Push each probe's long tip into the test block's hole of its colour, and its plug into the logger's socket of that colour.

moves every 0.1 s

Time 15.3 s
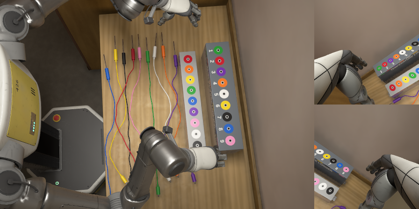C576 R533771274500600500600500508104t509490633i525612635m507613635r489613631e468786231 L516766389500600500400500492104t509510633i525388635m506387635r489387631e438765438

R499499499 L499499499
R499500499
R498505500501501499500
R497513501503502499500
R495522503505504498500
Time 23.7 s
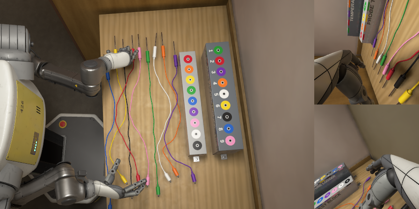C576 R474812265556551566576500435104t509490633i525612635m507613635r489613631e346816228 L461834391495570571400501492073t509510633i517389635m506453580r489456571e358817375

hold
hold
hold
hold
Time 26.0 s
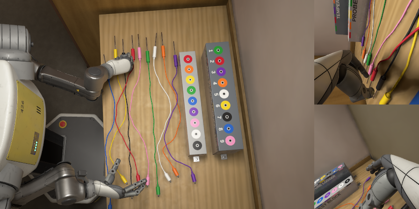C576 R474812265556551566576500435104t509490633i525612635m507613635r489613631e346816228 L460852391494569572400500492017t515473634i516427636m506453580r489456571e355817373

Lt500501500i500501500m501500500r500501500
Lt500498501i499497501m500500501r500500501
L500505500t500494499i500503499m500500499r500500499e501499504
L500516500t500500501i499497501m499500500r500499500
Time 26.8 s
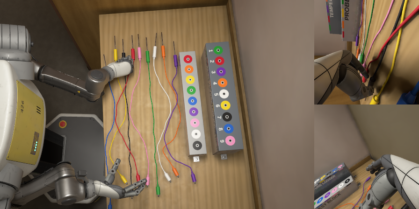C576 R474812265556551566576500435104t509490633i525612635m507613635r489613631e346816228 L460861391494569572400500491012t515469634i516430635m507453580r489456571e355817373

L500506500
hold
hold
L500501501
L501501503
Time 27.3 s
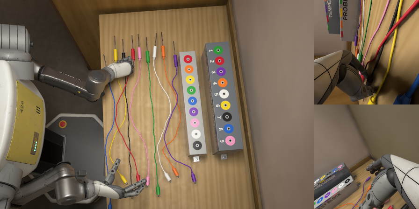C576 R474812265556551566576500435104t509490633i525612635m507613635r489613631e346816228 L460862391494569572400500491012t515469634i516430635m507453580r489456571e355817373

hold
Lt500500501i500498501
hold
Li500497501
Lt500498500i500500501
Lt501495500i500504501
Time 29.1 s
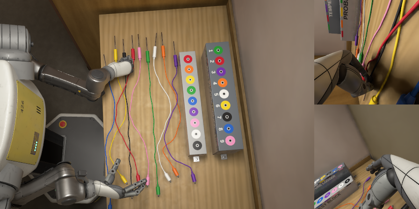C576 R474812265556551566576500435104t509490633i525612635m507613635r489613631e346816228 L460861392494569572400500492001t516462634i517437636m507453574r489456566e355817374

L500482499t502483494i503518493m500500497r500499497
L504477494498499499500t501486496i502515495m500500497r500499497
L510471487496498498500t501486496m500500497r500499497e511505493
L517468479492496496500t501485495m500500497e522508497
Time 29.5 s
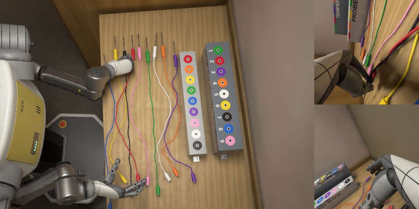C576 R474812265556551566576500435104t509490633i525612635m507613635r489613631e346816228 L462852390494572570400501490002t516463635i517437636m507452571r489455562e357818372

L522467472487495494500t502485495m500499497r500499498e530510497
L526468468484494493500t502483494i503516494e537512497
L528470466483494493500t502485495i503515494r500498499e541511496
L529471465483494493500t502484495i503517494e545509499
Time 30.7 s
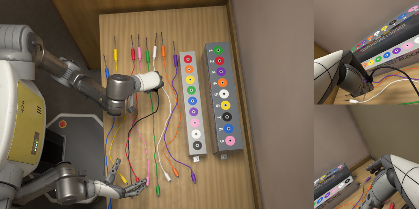C576 R474812265556551566576500435104t509490633i525612635m507613635r489613631e346815228 L498821345511599509410514459002t516462635i517437636m507451568r489453560e406824364

L528479464484494491500t503472488i505528487e533496488
L529480463483494492500t504471487i506530486e535493496
L529480463483494492500t503471487e537489505
L529481464483494492500t504472488e537487509
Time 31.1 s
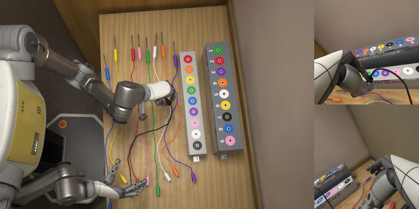C576 R474812264556551566576500435104t509490633i525612635m507613635r489613631e346815228 L509813331521597490415513449001t517462634i517437636m507451568r489453560e421821362

L529482463483494492500t504471488e537487509
L529483463483494492500t504471488e536485509
L529484462483494491500t504471488e535484508
L529487462483494491500t504471488e530485502
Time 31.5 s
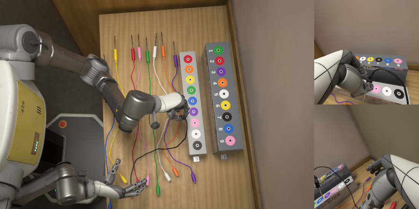C576 R474812264556551566576500435104t509490633i525612635m507613635r489613631e346815228 L523805313535588468422509438002t516462634i517437636m507451568r489453560e436815365

L529490462483494492500t504471488e528485499
L527494465484495493500t504471488e525485500
L523499469486496494500t504471488e519489498
L517507478490497495500t504471488e511494500
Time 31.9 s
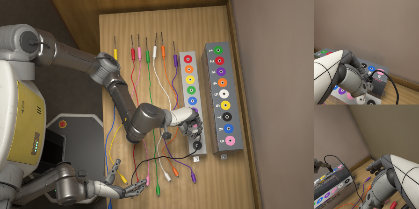C576 R474813264556551566576500435104t509490633i525612635m507613635r489613631e345815228 L535803298546576453427502431002t516462634i517437636m507451568r489453560e446809363

L511512486494498497500t504471488e507495504
L505510494497499498500t504471488e504497506
Lt504471488
Lt502479492i504523491
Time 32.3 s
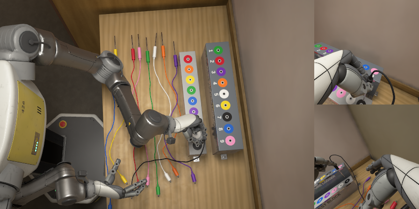C576 R474813264556551566576500435104t509490633i525612635m507613635r489613631e345816228 L539806294549571450429500430002t516462634i517437636m507451568r489453560e448808364

Lt502487496i503515495m500500499
Lt502486496
Lt502486496
L498499501t502486496
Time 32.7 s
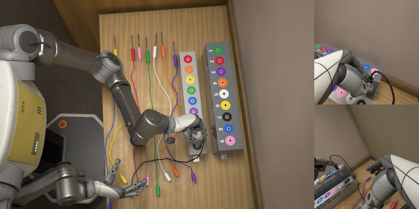C576 R474812264556551566576500435104t509490633i525612635m507613635r489613631e345816228 L539806294549571450429500430003t516463635i518437636m507451567r489453560e448808365

hold
hold
hold
L499514501499500501500
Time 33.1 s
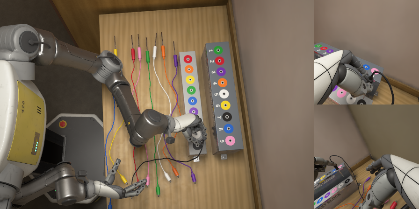C576 R474812264556551566576500435104t509490633i525612635m507613635r489613631e345816228 L539806294549571450429500430003t516463635i518437636m507451567r489453560e448808365

L499527502
L498525501t503483494i502516494m500500501
L498514501t503485495i501515495e495502504
L499507500
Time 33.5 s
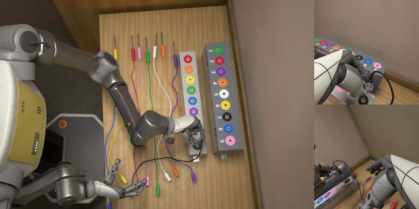C576 R474812264556551566576500435104t509490633i525612635m507613635r489613631e345815228 L538815294548571450429499430002t516463635i518437636m507451568r489453560e444810366

L499505500
hold
L499500500
hold
hold
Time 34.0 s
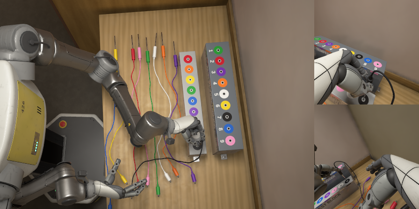C576 R474812264556551566576500435104t509490633i525612635m507613635r489613631e345815228 L538817294548571450429499430002t516463635i517437636m507451568r489453560e444810366

L499504501t503483494i503518493
L499509501t504480493i504521492
L499513500
L499513500t504479493
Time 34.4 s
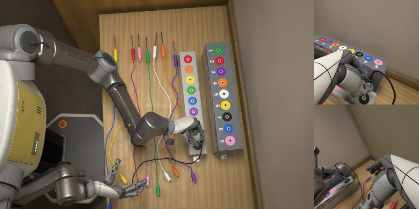C576 R474812264556551566576500435104t509490633i525612635m507613635r489613631e345815228 L538821294548572450429499430002t516462634i519437636m507451568r489453560e442811366

L499513500i502521491
L499513500e497501502
L499514501e498501503
L499514501t504475490i504525489
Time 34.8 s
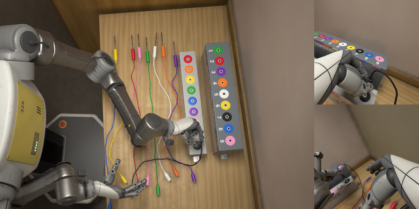C576 R474812264556551566576500435104t509490633i525612635m507613635r489613631e345815228 L538825294549571449429499430002t516462635i517438636m507451568r489453560e441812366

L499516501t505471488i506528487
L500518500t505467485i506532484
L500518500t506465483i504536480
L499518501t507461480i508539478
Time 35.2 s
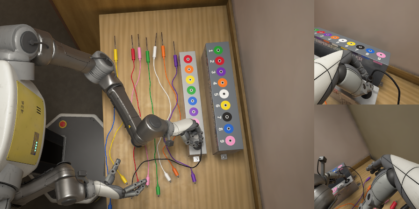C576 R474812264556551566576500435104t509490633i525612635m507613635r489613631e346816228 L538831294549571449429499430001t517462634i518438636m507451568r489453560e439813366

L500518500t507459479i509540477
L501517500t507459479
L501513500t507460479
Lt506459478i509540476
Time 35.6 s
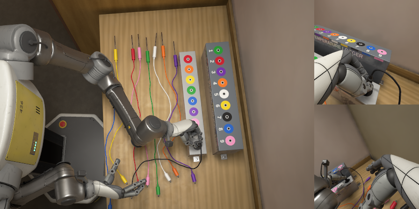C576 R474812264556550566576500435104t509490633i525612635m507613635r489613631e346816228 L538833294549571449429499430001t517461634i517438636m507451568r489453560e438813366

Lt506460478
Lt506460479
L501509501t504468486i506532484
L500505501t501489497i502511497e502499502
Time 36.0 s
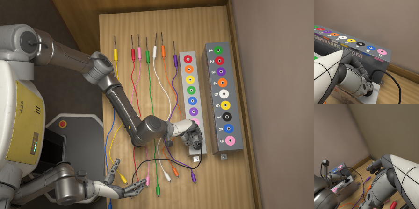C576 R474812264556551566576500435104t509490633i525612635m507613635r489613631e346816228 L538833294549571449429499430001t516462634i518438636m507451568r489453560e438813366

L499501501t500499500i500499500e502498503
L499500501t500501500
Li499499500
hold
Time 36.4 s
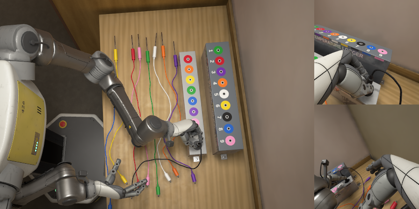C576 R474813264556551566576500435104t509490633i525612635m507613635r489613631e346816228 L539834294548571449429499430005t516465635i517436636m507451568r489453560e439813366

L498498501t500501499i499497499
L496493503t499505499i499494499m500501503r500501503
L494487507t499507499i499492499m500502505r500503506
L490483515502501501500t499505500i499495500m500501508r500503507
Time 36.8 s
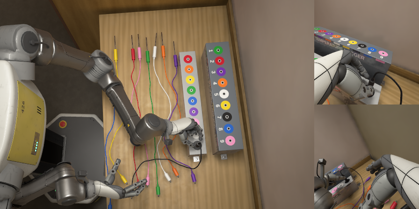C576 R474812264556551566576500435104t509490633i525612635m507613635r489613631e345815228 L537831295548571450429499430011t515469634i516430635m507453571r489454563e438813368

L486483523504502502500t500501500m500500505r500502507
L483486531509504503500i500501500m500500503e499494530
L482491536514506505500m500500502r500500503e503490536
L484495539517508506500m499500502
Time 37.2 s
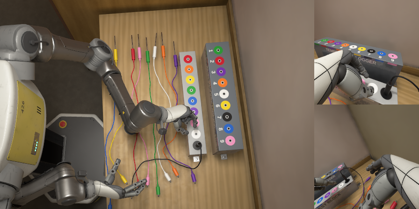C576 R474812264556551566576500436104t509490633i525612635m507613635r489613631e345815228 L530826309541581458424505435013t515470634i516428635m507453576r489456570e437811379

L484497539518508506500m499500502r500500501
L484499539518508506500m500500502
L484500538518508507500m500500502e501483534
L484502538518508507500m500500502e501481535
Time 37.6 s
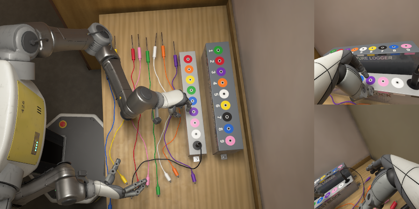C576 R474812265556551566576500436104t509490633i525612635m507613635r489613631e346816228 L523826326530592476417513446013t515470634i516428635m507454578r489456571e437806393

L484503538517508506500m500499502e500481533
L484504538517508506500e497482531
L484504538517508506500e497481529
L485505538518507507500e496481528
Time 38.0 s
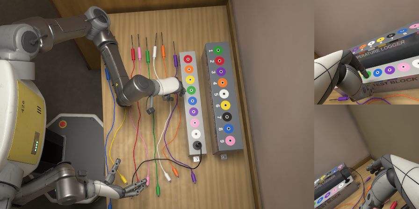C576 R474812265556551566576500436104t509490633i525612635m507613635r489613631e346815228 L517829343521598496410517460013t515470634i516429635m507453580r489456571e436798406

L485506538518507507500e496481527
L485507537517508506500e495480525
L484507537517508506500e493481525
L484508537517508506500e493480523
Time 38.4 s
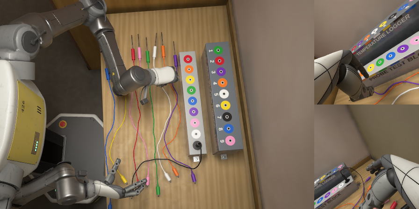C576 R474812265556551566576500435104t509490633i525612635m507613635r489613631e346816228 L510832359513598518405517474013t515470634i516429635m507453580r489456571e433790417

L484509537518507506500
L485510536518507506500
L485511536517507506500
L485512536517508506500
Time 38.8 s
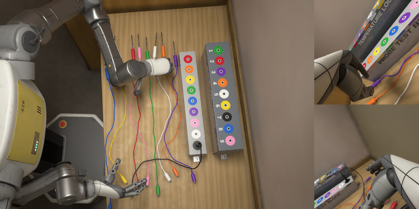C576 R474812265556551566576500436104t509490633i525612635m507613635r489613631e346816228 L504836375508591540402514488013t515470634i516429635m507453580r489456571e429783425

L484513536517508506500e492482516
L484515535517508506500
L485517535517507506500
L486521532517507506500
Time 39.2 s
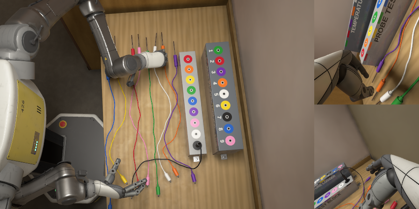C576 R474812265556551566576500435104t509490633i525612635m507613635r489613631e346815228 L498843391506579561400506502013t515470634i516429635m507453580r489456571e425777431

L488522528516507506500
L490523520512505504500
L493521512507503502500e499503498
L496514505503501501500
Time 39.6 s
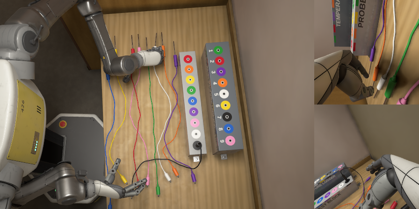C576 R474812265556551566576500435104t509490633i525612635m507613635r489613631e346815228 L495852399507570571400500509013t515470634i516429635m507453580r489456571e423777432

hold
L499500499500500500500
hold
L499500499
L500508499
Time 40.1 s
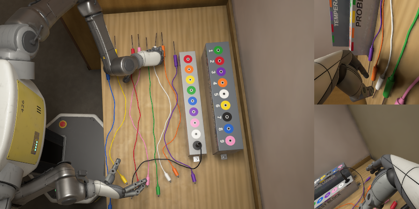C576 R474812265556551566576500435104t509490633i525612635m507613635r489613631e346815228 L495853399506569572400500509013t515470634i516429635m507453580r489456571e423778432

L501516498500499500500
L500519498
L500517498
L499513499
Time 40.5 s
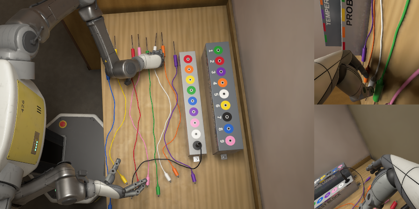C576 R474812265556551566576500435104t509490633i525612635m507613635r489613631e346815228 L495861399506569572400500508013t515470634i516429635m507453580r489456571e423782429

L499508499
L499503499
Lt500500501
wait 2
Lt500498500
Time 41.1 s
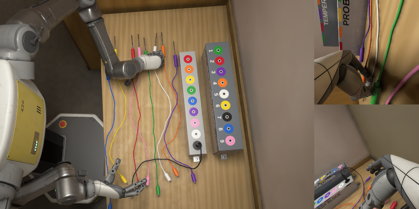C576 R474812265556551566576500435104t509490633i525612635m507613635r489613631e346815228 L495862399506569572400500508013t515470635i516429635m507453580r489456571e423783428

Lt501495500i501504500
Lt501494500
Lt501494500
Lt501494500i500505500
